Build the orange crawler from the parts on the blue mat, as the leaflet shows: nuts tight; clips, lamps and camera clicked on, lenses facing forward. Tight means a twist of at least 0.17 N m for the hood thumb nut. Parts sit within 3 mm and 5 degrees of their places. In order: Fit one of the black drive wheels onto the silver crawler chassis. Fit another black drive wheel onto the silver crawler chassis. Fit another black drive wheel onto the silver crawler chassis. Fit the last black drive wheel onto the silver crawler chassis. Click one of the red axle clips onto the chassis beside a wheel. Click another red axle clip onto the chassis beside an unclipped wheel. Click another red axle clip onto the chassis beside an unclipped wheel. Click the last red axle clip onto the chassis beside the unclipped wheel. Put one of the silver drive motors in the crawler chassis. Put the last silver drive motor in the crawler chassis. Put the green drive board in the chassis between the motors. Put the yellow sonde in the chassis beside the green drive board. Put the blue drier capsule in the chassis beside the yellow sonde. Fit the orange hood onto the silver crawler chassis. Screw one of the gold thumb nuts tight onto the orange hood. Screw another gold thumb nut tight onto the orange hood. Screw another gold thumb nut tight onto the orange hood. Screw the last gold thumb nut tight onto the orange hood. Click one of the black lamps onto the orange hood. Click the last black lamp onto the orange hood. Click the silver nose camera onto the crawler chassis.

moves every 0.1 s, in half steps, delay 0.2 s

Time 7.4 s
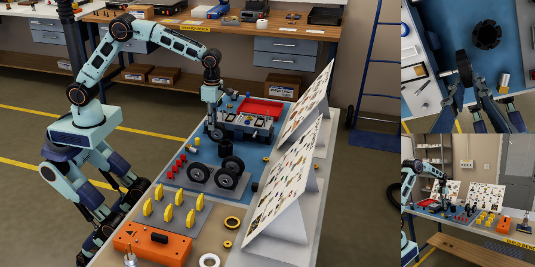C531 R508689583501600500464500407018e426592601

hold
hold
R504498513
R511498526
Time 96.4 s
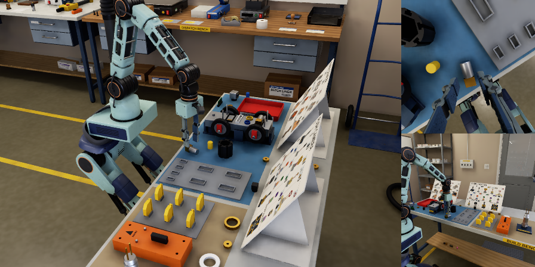C531 R486699567500600500432500426040e431576612

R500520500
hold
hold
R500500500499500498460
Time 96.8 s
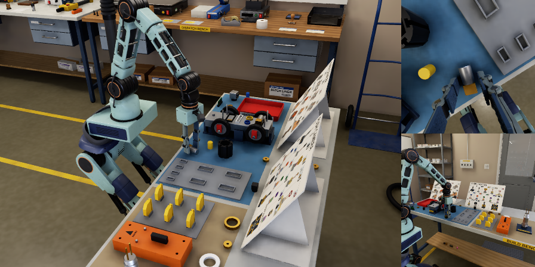C531 R486705567500600500432500426040e435577609

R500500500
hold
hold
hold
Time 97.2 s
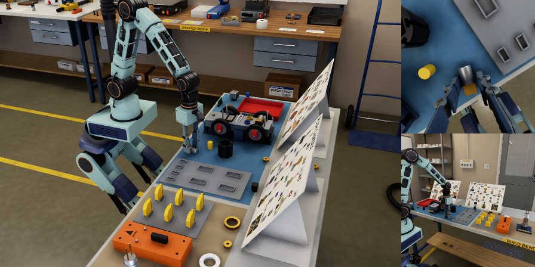C531 R486705567500600500432500426029e435577610

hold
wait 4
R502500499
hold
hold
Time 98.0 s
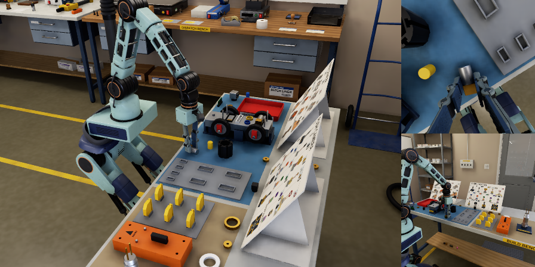C531 R486705567500600500432500426024e435577610

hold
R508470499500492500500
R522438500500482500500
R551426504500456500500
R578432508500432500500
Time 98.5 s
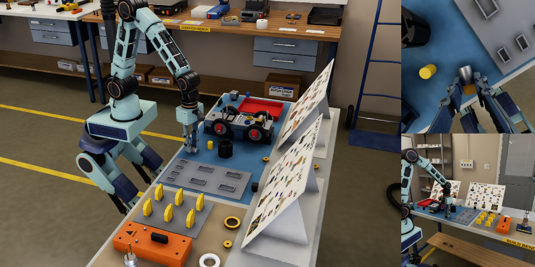C531 R487701567501600500435500424024e432576611

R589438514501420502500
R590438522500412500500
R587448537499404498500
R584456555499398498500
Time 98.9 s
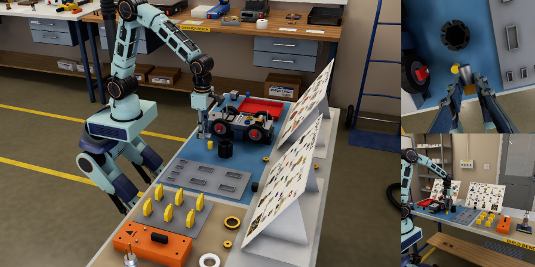C531 R501688569500600500473500404024e435577611

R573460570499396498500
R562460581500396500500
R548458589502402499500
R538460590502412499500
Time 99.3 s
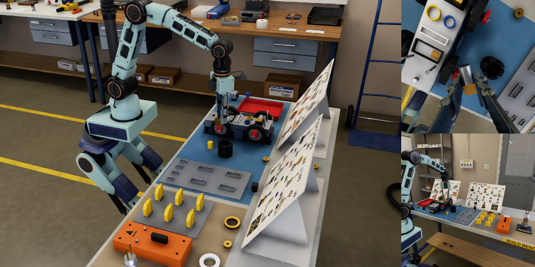C531 R521677582500600499554499416024e442579611

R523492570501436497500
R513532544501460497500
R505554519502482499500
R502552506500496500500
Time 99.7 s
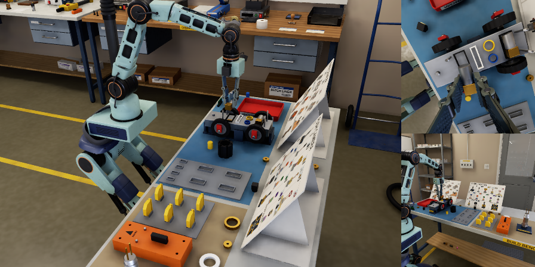C531 R527671598501600499590499456024e443579613

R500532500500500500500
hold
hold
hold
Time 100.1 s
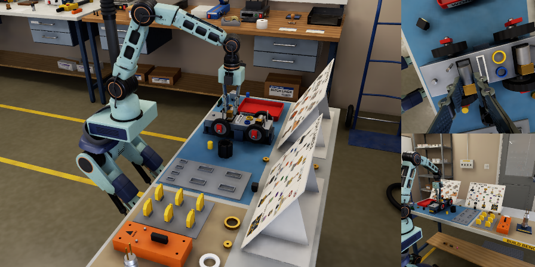C531 R528681601501600500593499464024e445581612

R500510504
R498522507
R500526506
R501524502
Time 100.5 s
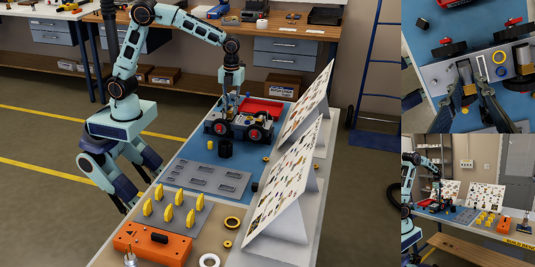C531 R528682601501600500593499464024e446581612

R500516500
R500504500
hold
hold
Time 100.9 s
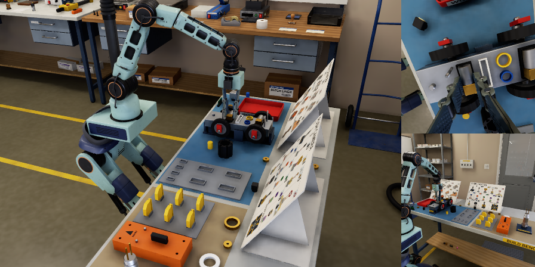C531 R528686602501600500593499463024e447581612

R500506500500500500510
R500506500500500500508
hold
hold
R500502500
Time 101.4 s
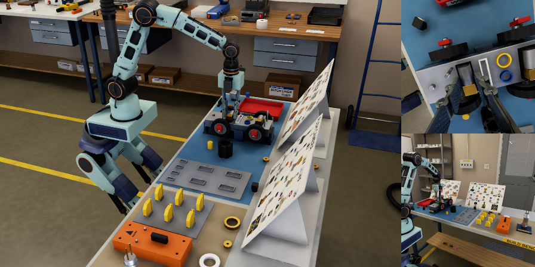C531 R528687602501600500593499464032e447581612

hold
hold
R500472500
R498442501
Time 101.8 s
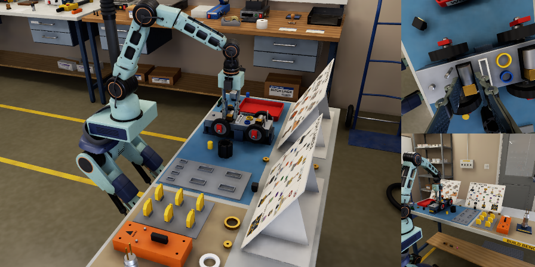C531 R528687602501600500593499464032e447581612

R498424507
R497430519500500500497
R495468552
R492510585501500502497
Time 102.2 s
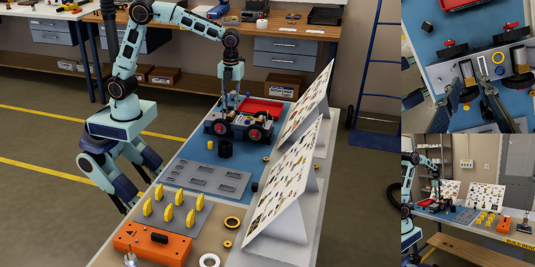C531 R527673604501600500593499464031e442579614

R493530602
R490530601
R488532601500500500497
R490534601500500500496
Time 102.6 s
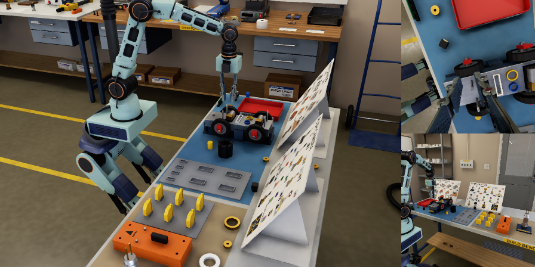C531 R525677623500600500593500463028e442578619

R491536598
R489536599
R491536596
R492536600
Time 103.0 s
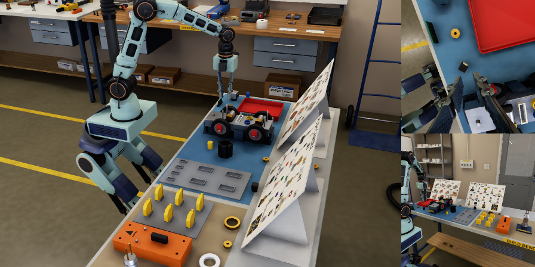C531 R523684645500600499593500463024e445579624

R489536599
R490534594
R492528578
R496520555
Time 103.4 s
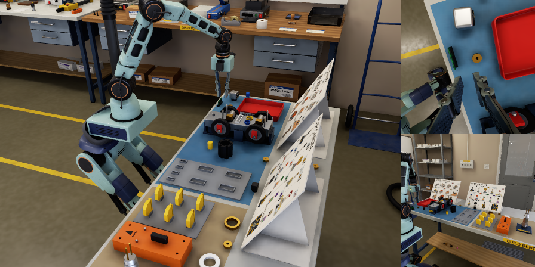C531 R520692666500600499593500463024e451582630

R498510529
R499502509
hold
hold
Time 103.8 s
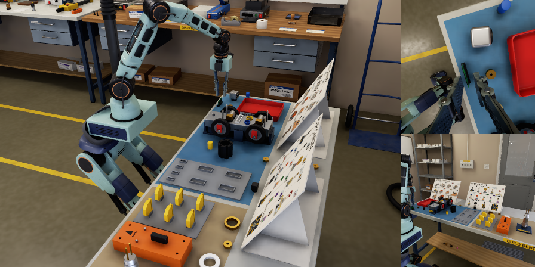C531 R520695674500600499593500463024e453584633

R496524500
R490544502
R493550503
R498540501
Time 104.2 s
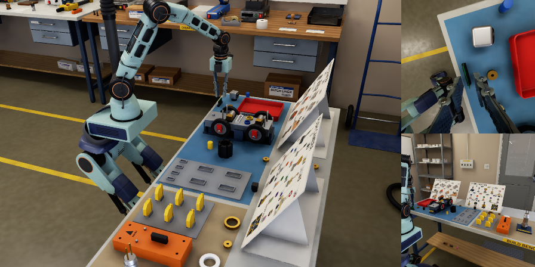C531 R519700674500600500593500463024e455584633

R500524500
hold
hold
R502500499500500500476
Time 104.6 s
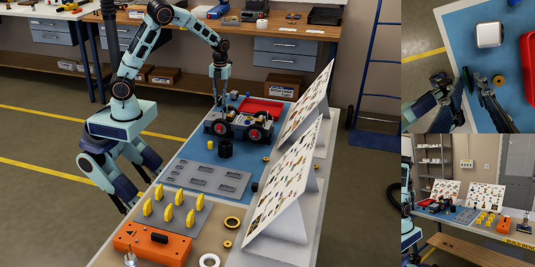C531 R518705674500600500593500463024e457586634

hold
hold
hold
hold
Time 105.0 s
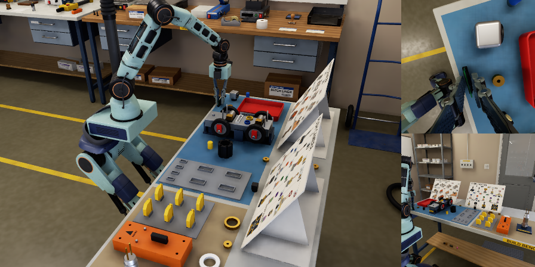C531 R519705674500600500593500463006e457586634

hold
hold
hold
R502470493
R503444480
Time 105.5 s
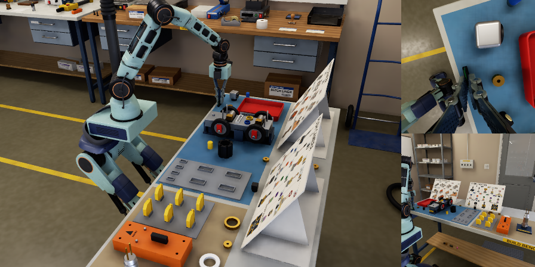C531 R519705674500600500593500463005e457586634

R510438449
R519452422
R522456408
R520454408
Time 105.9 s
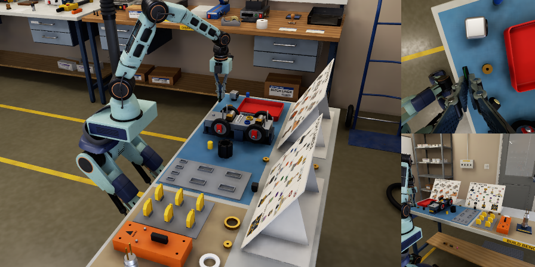C531 R521694664500600500593500463005e451582629

R520450408
R520448408
R522448408500500500500
R521448412
